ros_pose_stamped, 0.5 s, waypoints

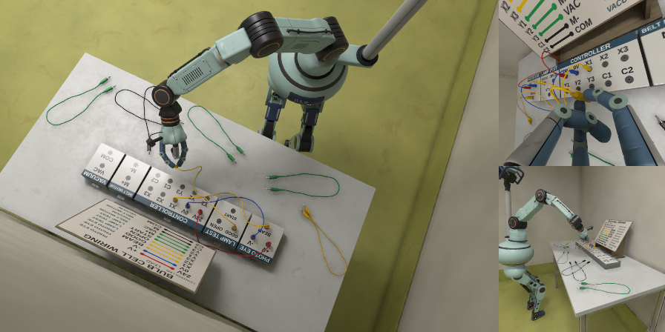R 450 -468 168, 68 18 -71, -63 -33 -70, 17, tips 0 28 99, 12 4 146, -9 1 145. Base. Camera 871 -331 1531, -31 8 -95, -9 99 11
pose: {position: {x: 0.4505, y: -0.4681, z: 0.1677}, orientation: {x: -0.775, y: 0.503, z: -0.256, w: 0.284}}
gripper: {position: 0.0170}
thumb: {thumb_x: 0.0000, thumb_y: 0.0282, thumb_z: 0.0995}
index: {index_x: 0.0117, index_y: 0.0042, index_z: 0.1460}
middle: {middle_x: -0.0088, middle_y: 0.0009, middle_z: 0.1446}
base: {forward: 0.0000, left: 0.0000, turn_left: 0.000}

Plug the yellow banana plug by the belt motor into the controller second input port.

pose: {position: {x: 0.4611, y: -0.5095, z: 0.1126}, orientation: {x: -0.721, y: 0.489, z: -0.320, w: 0.372}}
gripper: {position: 0.0023}
thumb: {thumb_x: 0.0000, thumb_y: 0.0281, thumb_z: 0.0995}
index: {index_x: 0.0034, index_y: 0.0024, index_z: 0.1427}
middle: {middle_x: -0.0001, middle_y: 0.0005, middle_z: 0.1402}
